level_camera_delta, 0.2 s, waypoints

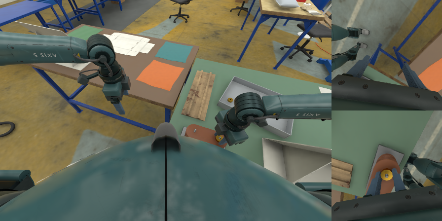R 216 475 198, 0 100 0, 22 0 -98, 28. L -166 386 313, 0 100 0, -4 0 100, 86. Base. Head 0 55. Camera 1420, 0 82 57, 100 0 0

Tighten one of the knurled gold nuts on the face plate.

R500500501500503500472 L500500500 B500500500 E500500
